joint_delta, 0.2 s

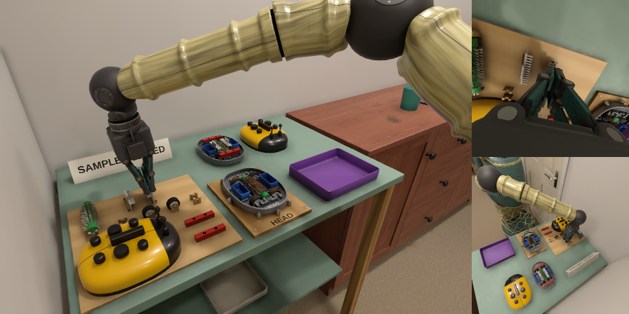R joints 123 12 45 71 -50 -76 52, 890 -59 858, -2 -11 -99, -21 -97 11, 2. Torso joints 411. Camera 336 173 1244, 63 -60 -49, -69 -72 -1

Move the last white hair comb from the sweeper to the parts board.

R500530512522509536495498
